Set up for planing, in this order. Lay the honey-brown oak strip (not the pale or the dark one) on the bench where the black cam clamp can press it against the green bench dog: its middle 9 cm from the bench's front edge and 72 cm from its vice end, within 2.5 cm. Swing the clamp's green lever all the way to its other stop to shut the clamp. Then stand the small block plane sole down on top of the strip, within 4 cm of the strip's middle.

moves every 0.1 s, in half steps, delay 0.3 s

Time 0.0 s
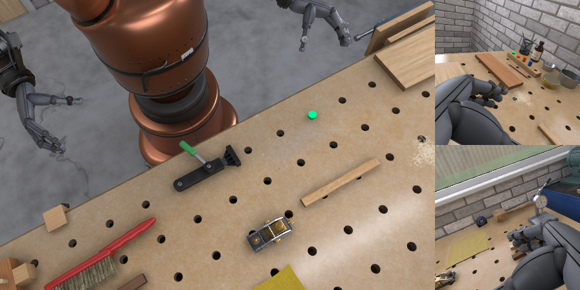C565 R416641331590539482480501402081t513490603i518589604m503590605r489590602e363558393 L544651378513546412402491481081t513510603i518411604m503411605r489410602e508560443

hold
R500506500 L500506500
R500520500e500520497 L500520500e501520499
R500534500e501536501 L500534500e499536501
R500542500e500542503 L500542500e497542503
R500536500e500540506 L499536501e499540504
R500526500e500528506 L499526501e499528504
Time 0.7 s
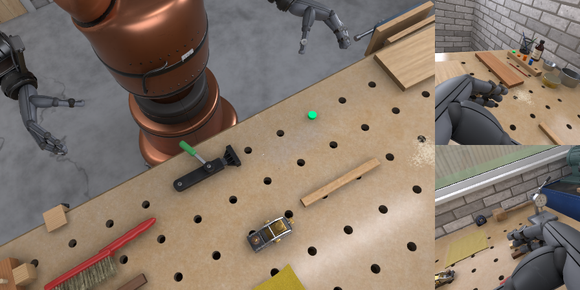C565 R416645331590540482480501402081t513490603i518589604m503590605r489590602e363559392 L544654378513547412402491481081t513510603i518411604m503411605r489410602e508562443

hold
hold
hold
hold
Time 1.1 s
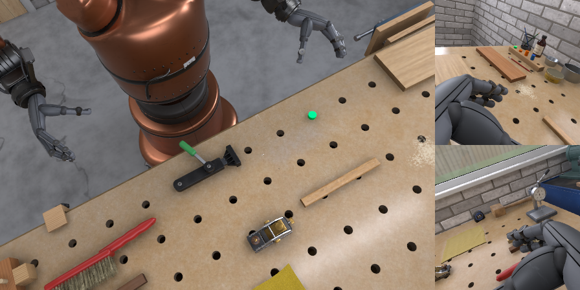C565 R416652331590539482480501402081t513490603i518589604m503590605r489590602e363568393 L544661378513546412402491481081t513510603i518411604m503411605r489410602e508570443

hold
L501500501
Li499500500m500511500r500504501
Li497500500m500533492r500523499
Li496500500m501548473r501551481
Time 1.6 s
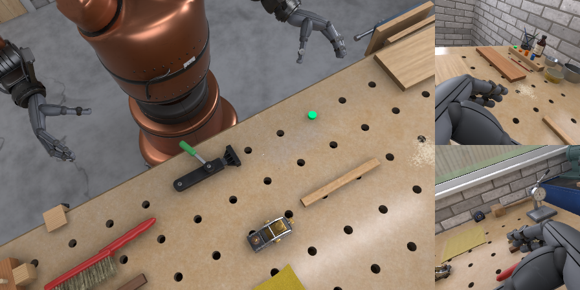C565 R416651331590540482480501402081t513490603i518589604m503590605r489590602e363568393 L544661378513546412402491481081t513510603i518411604m503411605r489410602e508570443

Li496500500m502539461r502550460
Lm502520466r503530456
hold
hold
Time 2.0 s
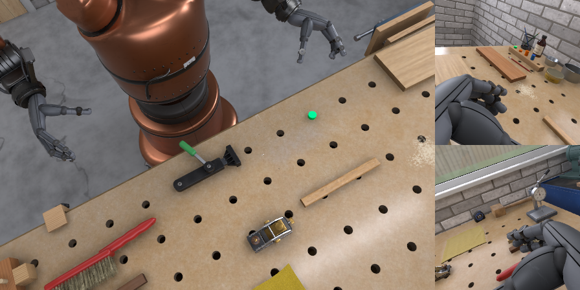C565 R416651331590539482480501402081t513490603i518589604m503590605r489590602e363568393 L545661378513546412402491481070t513510603i515411604m504443597r488436600e508570443

Lr500500497
L501500496501502499500t500491501i500510501
L503504486510506496500t500489501i500512501r500500499
L505508474517512491500t500485501i500513501
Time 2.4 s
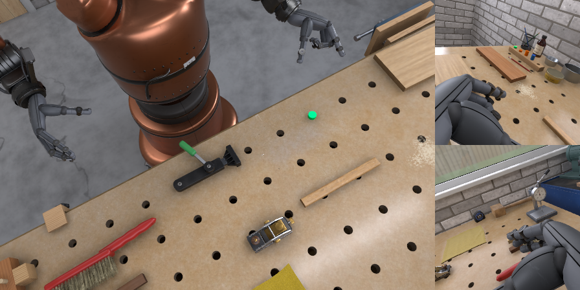C565 R416651331590539482480501402081t513490603i518589604m503590605r489590602e363568393 L545661378513546412402491481060t513510603i513412604m505463563r491466557e508570443

L507512465522516488500t500488500i500511500
L509514459525520485500t500488500i500511500
L509514456527520484500t500497500i500502500
L509514456527520484500t501486499i501512499m500500498r500500498
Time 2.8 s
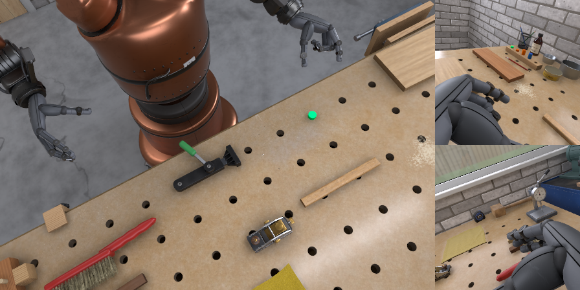C565 R416651331590539482480501402081t513490603i518589604m503590605r489590602e363568393 L545662375511552415401496485043t513500605i513424606m505463563r491466556e507571442

L508514455528520485500t500497500i500503500m500500499r501500500
L508514457528520485500t500497500
L508514457528520485500m500500501r500500501
L509514456528520485500
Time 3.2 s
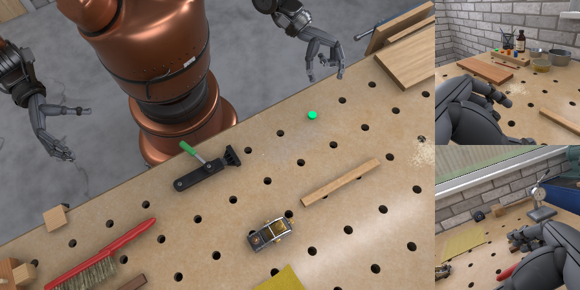C565 R416651331590539482480501402081t513490603i518589604m503590605r489590602e363568393 L547666366506566425400508500028t513489605i513433606m505463562r491466555e506573436

L509514456527520484500
L508514457525520485500
L508514460527518487500
L508514460528518485500
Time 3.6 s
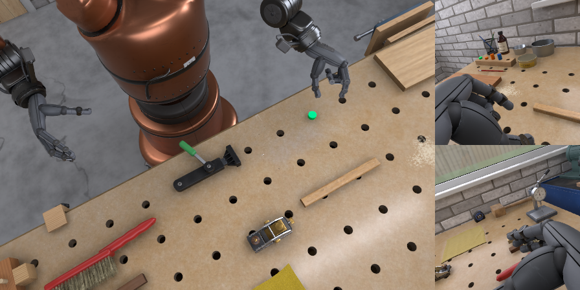C565 R416651331590539482480501402081t513490603i518589604m503590605r489590602e363568393 L549670357503580440403517518024t513486605i513436606m505463562r492466555e503576428

L505516460527520484500
L507516462527520484500
L507514465525520485500
L505514463528520485500
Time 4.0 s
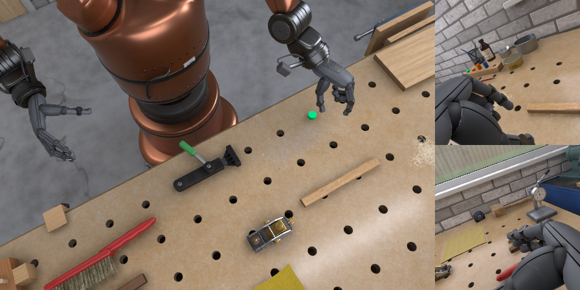C565 R416651331590539482480501402081t513490603i518589604m503590605r489590602e363568393 L550673349505590457409522536024t513486605i513436606m505463562r492466555e497580419

L505518460528520485500
L506522453527520484500
L509526450527520484500
L509528448525520485500
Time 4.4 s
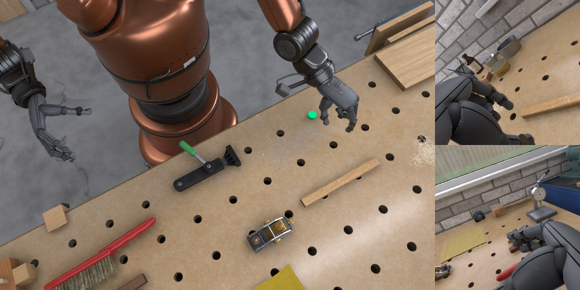C565 R416651331590540482480501402081t513490603i518589604m503590605r489590602e363568393 L552677341510596475418523553024t513486605i513436606m505463562r492466555e491587410

L508528452525518485500
L508528457527518484500
L506526459527520484500
L506528459527520487500
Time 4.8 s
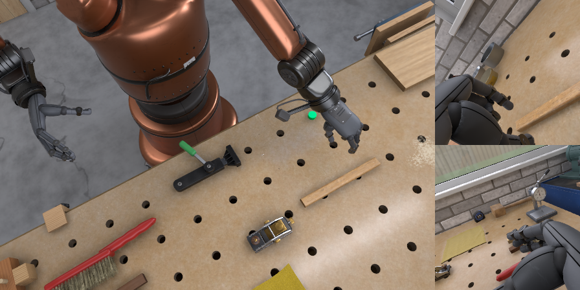C565 R416651331590540482480501402081t513490603i518589604m503590605r489590602e363568393 L554682331519598492430519569024t513486605i513436606m505463562r492466555e485600400

L507526462524518487500
L507524467521518487500
L504516476517514491500
L501510484511508494500
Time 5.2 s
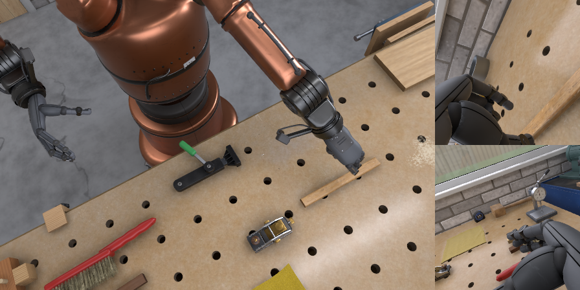C565 R416651331590539482480501402081t513490603i518589604m503590605r489590602e363568393 L555688322530595509443510582024t513486605i513436606m505463562r492466555e484616393

hold
hold
hold
hold
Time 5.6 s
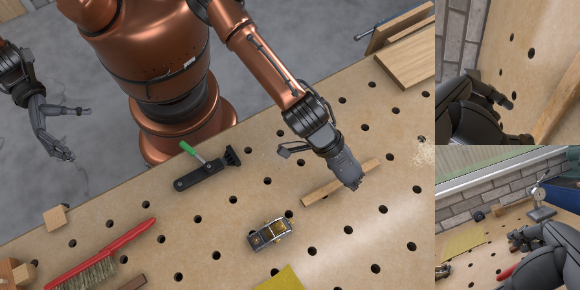C565 R416651331590540482480501402081t513490603i518589604m503590605r489590602e363568393 L556692317538591518452503588024t513486605i513436606m505463562r492466555e488628392

hold
L501520501
L500540503
L499544504501502499500
L500536503
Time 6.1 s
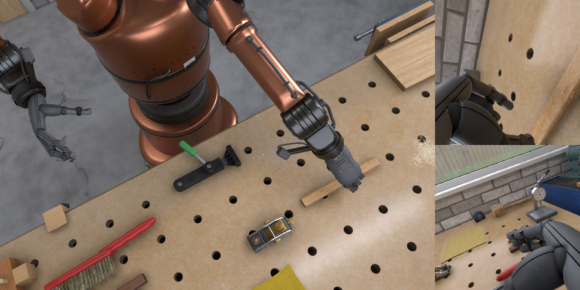C565 R416651331590539482480501402081t513490603i518589604m503590605r489590602e363568393 L556692317538591518452503588024t513486605i513436606m505463562r492466555e488628392

L499534501500500500500
L500528500
L500516500
hold
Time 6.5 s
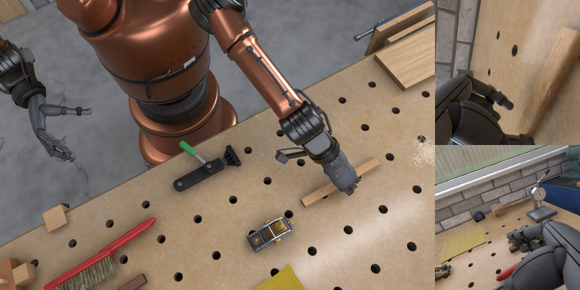C565 R416651330590539482480501402081t513490603i518589604m503590605r489590602e363568393 L556701317539590518453502588024t513486605i513436606m505463562r492466555e489634392

hold
L503504503t502494500i500506500
L503500503
L503498503i500506500
Lt501495500i500507500
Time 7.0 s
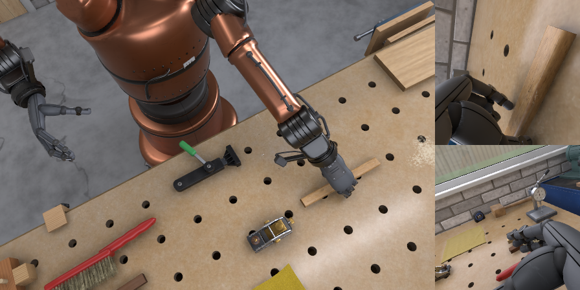C565 R416651331590539482480501402081t513490603i518589604m503590605r489590602e363568393 L556703317539590518453502588024t511486604i513436606m505463562r492466555e490637393

Lt501495500i500507500
Li500507500
Lt501495500i501507500
Lt501498500i501504499
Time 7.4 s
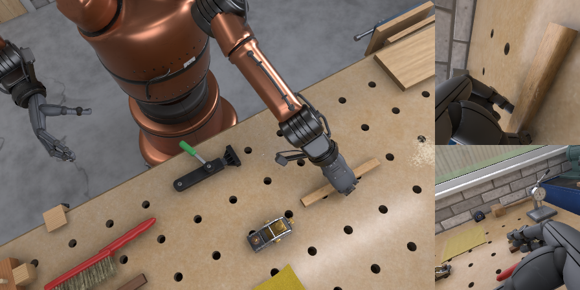C565 R416651331590539482480501402081t513490603i518589604m503590605r489590602e363568393 L556703317538591518453502588016t512481604i513443606m506463562r492466555e489636393

Lt501493498i501508497m500500499r500500499
L500496500t501488497i502512495m500500497r500500497
L500472500t501486496i502513495
L497446503t501485496i502513495m500500497
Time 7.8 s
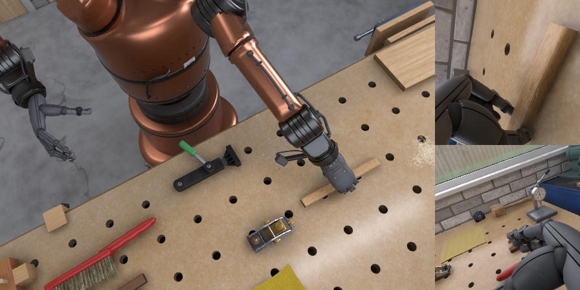C565 R416651331590539482480501402081t513490603i518589604m503590605r489590602e363568393 L556703317538591518453502588011t512479605i513448607m506463562r492466555e489636392

L480434514t501489497i501509497m500500497r500500498
L462438530t501494499i501506499r500500498
L438460549t501493499m500500497r500500498
L423486565i501507498r500499498
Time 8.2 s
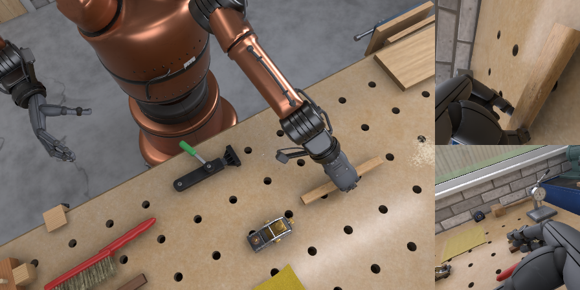C565 R416651330590540482480501402081t513490603i518589604m503590605r489590602e363568393 L556698317538591518453503588010t512479604i513449605m506463560r492466553e488631392

L416500572
L418502573t501492498i501509497m500500499
L419504572t501493498i501507498r500499499
L422504569
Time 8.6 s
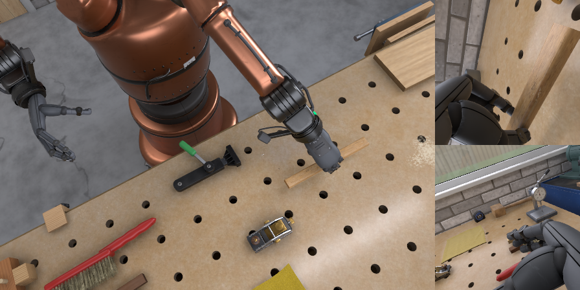C565 R416651331590539482480501402081t513490603i518589604m503590605r489590602e363568393 L544689327539591517453503588010t512479605i514448606m506463556r492466550e473611393

L432512562t501491498i501508498
L447518549t500493499i500507498
L465528533
L479532519i501507498
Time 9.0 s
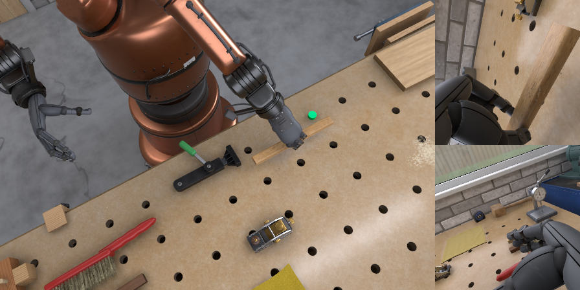C565 R416651331590539482480501402081t513490603i518589604m503590605r489590602e363568393 L527690342539591517453503588010t513479604i513449606m506463555r492465549e456600398

L492522509
L497508503
hold
hold
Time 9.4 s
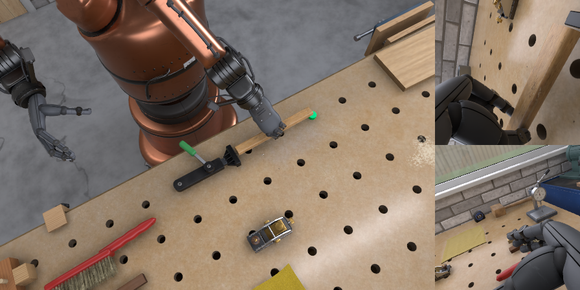C565 R416651331590539482480501402081t513490603i518589604m503590605r489590602e363568393 L518695349539591518453503588011t512479605i513449606m506463555r492465549e448600399

L504506501499500504500
L507514501497500506500
L506520500
L503522500
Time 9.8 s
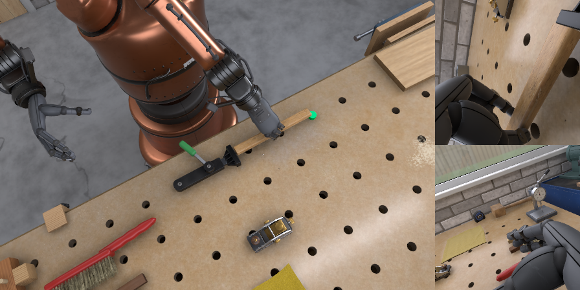C565 R416651331590539482480501402081t513490603i518589604m503590605r489590602e363568393 L518696350538591518452503588011t512479605i513449606m506463555r492465549e448601399

L500522500
L500518500
L500510500
hold
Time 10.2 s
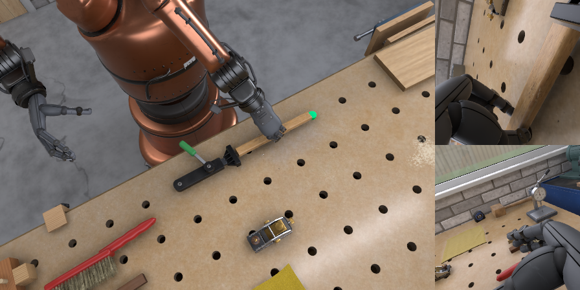C565 R416651331590539482480501402081t513490603i518589604m503590605r489590602e363568393 L519701350536592517452502588011t512479605i513449606m506463555r492465549e452602398

hold
Lt501494499i501505499
Lt500498500i500502500
Lt500501500i500499500
Lt500503500i500497500
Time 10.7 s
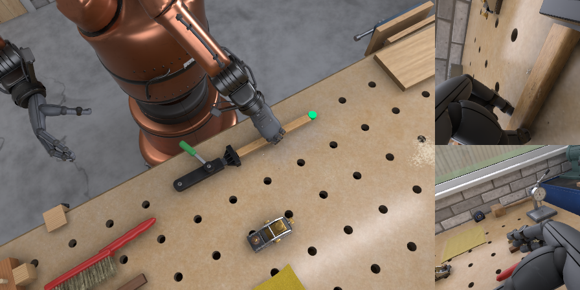C565 R416651331590539482480501402081t513490603i518589604m503590605r489590602e363568393 L519703349536592517452503588011t512479605i513448606m506463555r492465549e452604397

Lt500505500i500495500
Lt500507500i499489499m500501503r500501503
Lt500503500i499492499m500502503r500501504
Lt501499499m500500505r500501505
Li500499500m500499504r500501504
Lt500498500
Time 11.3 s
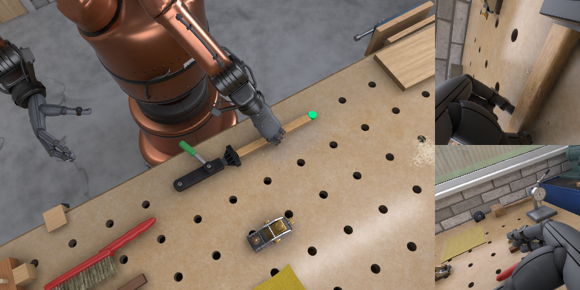C565 R416651331590539482480501402081t513490603i518589604m503590605r489590602e363568393 L519703349536592517452503588018t512484605i513443606m506463556r492465549e452604397

L501496501i500501500m500500502
L500472500
L497446500
L484438502497506503500
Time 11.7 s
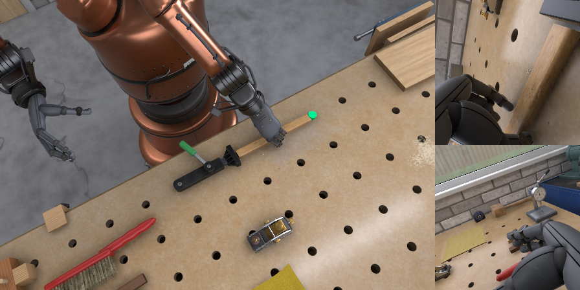C565 R416651331590539482480501402081t513490603i518589604m503590605r489590602e363568393 L519703349536592517452503588020t513483604i512438605m506463561r492466555e452604397

L470448502493512507500
L462466502490520513500
L456484502488528516500
L449494501486530517500
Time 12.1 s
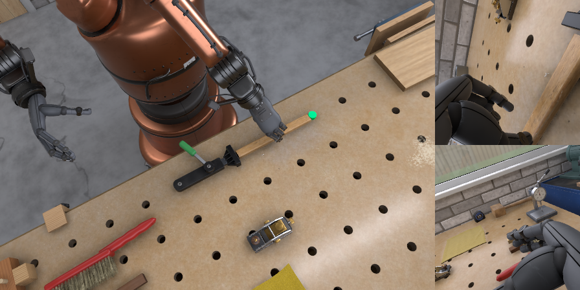C565 R416651331590539482480501402081t513490603i518589604m503590605r489590602e363568393 L518694349536592515454503589019t512483605i512438605m506464562r492466555e452597400

L446498501485530519500
L443498501485530519500
L443498501485532519500
L445498502485532519500
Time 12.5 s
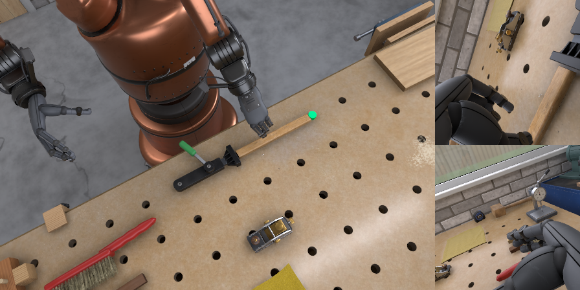C565 R416651331590539482480501402081t513490603i518589604m503590605r489590602e363568393 L508690349527596502470507595019t512483605i512438605m506464562r492466555e464584408

L445500502485530519500
L445500499485530519500
L445500499485530519500
L446500501485530519500
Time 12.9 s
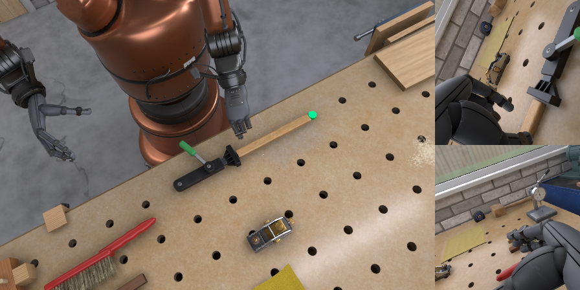C565 R416651331590539482480501402081t513490603i518589604m503590605r489590602e363568393 L495690349513598486491515598019t512483605i512438605m506464562r492466555e480580412

L446500501486532520500
L448502499486530517500
L450502499486528517500
L460502501489522514500
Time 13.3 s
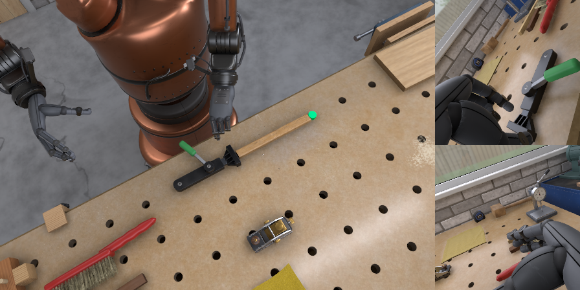C565 R416651331590539482480501402081t513490603i518589604m503590605r489590602e363568393 L483690349495596474511526596019t512483605i512438605m506464562r492466555e491582414

L473500502493516510500
L484500502
L496498501499502501500
L500498500
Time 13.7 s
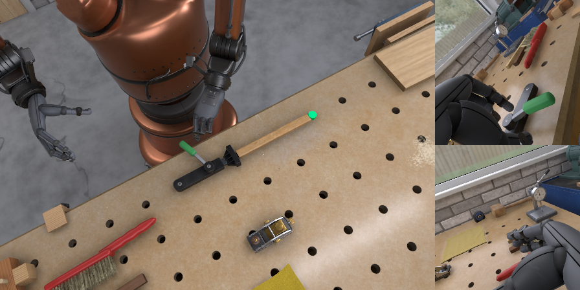C565 R416651331590539482480501402081t513490603i518589604m503590605r489590602e363568393 L472690348478592468525537589019t512483605i512438605m506464562r492466555e499587413

hold
L500504500t500495500i500505500
L499520499
L496534493t500495500i500505500
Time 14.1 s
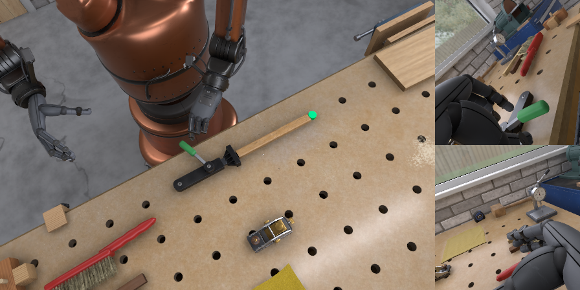C565 R416651331590539482480501402081t513490603i518589604m503590605r489590602e363568393 L470690348475591467528539588019t512483605i512438605m506464562r492466555e500588413

L486534483500498500500t500495500i500505500
L474522475500494500500t500495500i500505500
L466510467500488500500t500496500i500505500
L463502461500482500500t500495500i500504500
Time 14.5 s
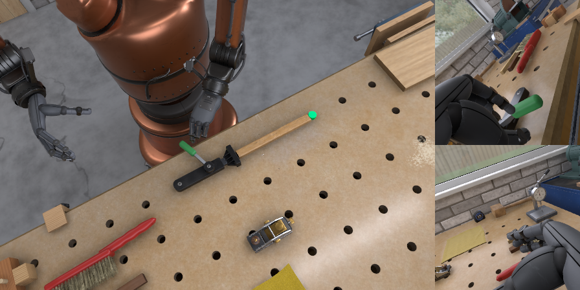C565 R416651331590539482480501402081t513490603i518589604m503590605r489590602e363568393 L469695347475591467528539588012t512478605i512443605m506464562r492466555e500592410

L465500455500478500500t500495500i500503501
L471500452500476500500t500495500i500503501
L479500449500474500500t500495500i500503501
L487500448500474497500t500495500i500503500
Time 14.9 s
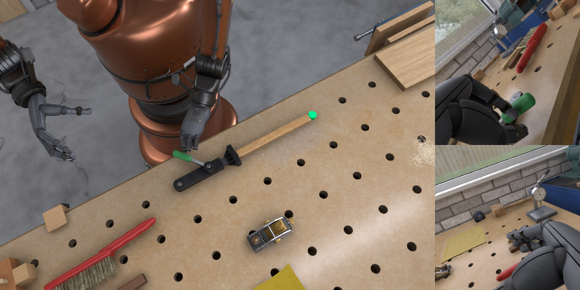C565 R416651331590539482480501402081t513490603i518589604m503590605r489590602e363568393 L463697340478591465518539590002t513472605i513452605m506464562r492466555e493595405

L495500448500474497500t500495500
L502498449500474500500t501494498i501504499
L509498453500476500500t501493498i501504499m500500498r500499498
L512500459500478500500r500500498
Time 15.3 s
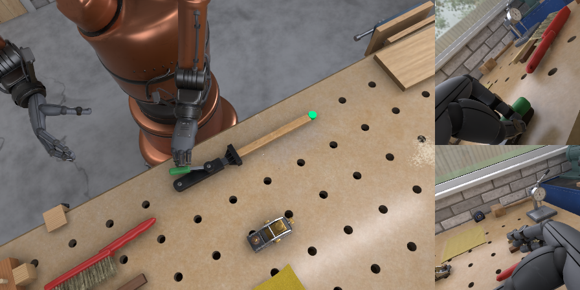C565 R416651331590539482480501402081t513490603i518589604m503590605r489590602e363568393 L459697329486591462501539592000t513468605i514458605m506464562r492466555e481596401

L514500466500482500500t500494498i500502499m500500498r500500498
L519500469499486499500t500495499i499497501
R500500500 L522500471499492499500t500493498m500500501r500500501
L522500474500494500500t501490497i500499500m499500500r500499500
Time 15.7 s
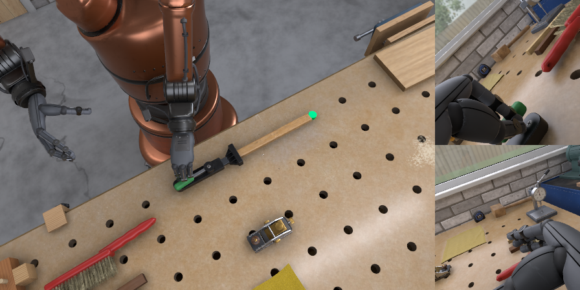C565 R416651331590539482480501402081t513490603i518589604m503590605r489590602e363568393 L460697320492591460486539591000t512469606i515462604m506464560r492466553e473599398

L518498484t501493498i500496501m500500499
L515500490t501493499i499491503m500499500
Lt502489497i500494502m500500499r500500499
Lm500500499
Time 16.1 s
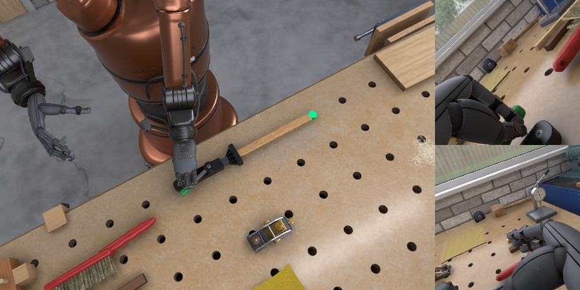C565 R415651331590539482480501402081t513490603i518589604m503590605r489590602e363568393 L462697315494591460481538590000t511472606i516466602m505464560r492466553e471601397

R504502496t500505501i500495501m500494500r500494500 L513498493t502489497i500492503m500500498r500500499
R520506488496498504500t500512501i500488501m500488500r500488500 L501488501t501497498i499486504m500500499
R542512480490494507500i500487501m500488500r500488500 L493470510t501509500i499474506m500500502r500501502
R562518471486492509500i500495500m500498500r500495500 L503444514t501519500i499471504m500500504r500501503
R572520466482492510500t500510500i500496500m500498500r500495500 L524426518t501518500i498473502
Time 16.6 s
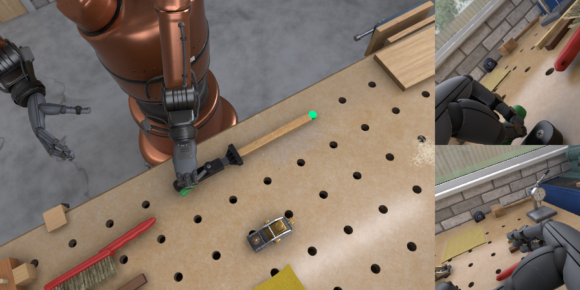C565 R416651331590539482480501402081t513491604i518588605m503588605r489589602e363568393 L463697315494591460480538590000t511472606i516466601m505464559r492465552e471601397

R577520466480490512500t500504500m500495500r500496500 L554438530500500503500i498487499r500500502
R580522463480490514500t500512500i500494500m500495500 L577460544500500506500t500504499i498495499
R581524462480490514500t500499500i500499500m500496500 L587474551502498507500t500501499
R581524462479490513500 L588478552503498506500i499501500
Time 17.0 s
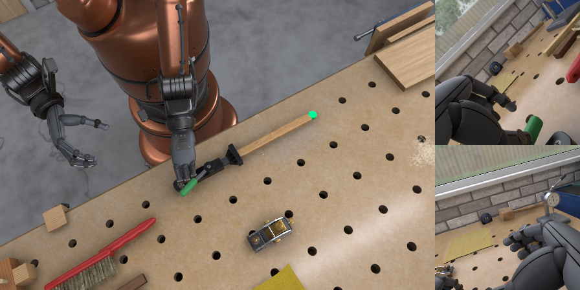C565 R427655325588543483485491402063t513503604i518576606m503580605r490578602e366573383 L464686318495591459480539590022t512485605i515438606m505464562r492466555e472592402

R579522465480490512500 L587480551503500506500t501499500i500501500
R577522464480490512500 L587480551503500506500
R579522465479490513500 L588478552502498507500
R580524463479490513500 L588478552500498506500t500499500i500501500
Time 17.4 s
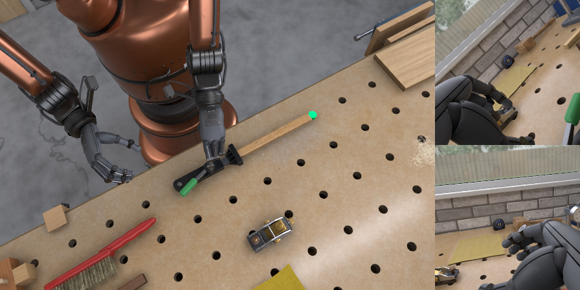C565 R444661317585550483495475403054t513507605i518573606m503574605r490574602e374581371 L482679328492591460477537590028t512488604i513433605m505463562r492466556e487584411

R577524464479488513500 L587478551500498506500
R577526464479488516500 L587480551503498506500
R576526465483490517500 L587480551503500506500
R576528465488490519500 L590478551502500507500
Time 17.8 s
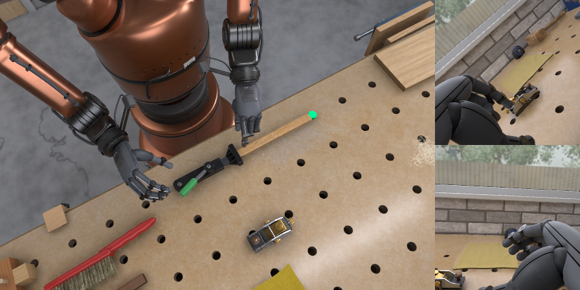C565 R461666309582555481506461408056t512505605i518574606m503574605r490574602e386590362 L500675339488591461475535590026t513487604i513434605m505463562r492466556e503580423

R577528464499490521500 L590478551500498506500e543500567
R576528465509490525500 L587478551501498504500
R570528465513492527500 L584478551503500506500
R569528466513492527500 L587480551502500507500
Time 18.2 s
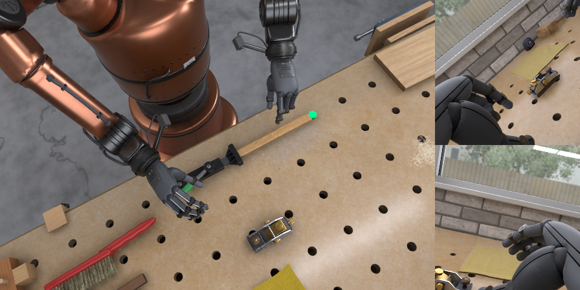C565 R478672301576562481519451415056t512505605i518574606m503574605r490574602e398599357 L519671350484591462472533590026t513487604i513434605m505463562r492466556e516578439

R566528469513492527500 L587480551500498506500
R563530469512492528500 L587480551501498504500
R558528469510492527500 L583480550503500506500
R552524472509494523500 L574484547503500506500
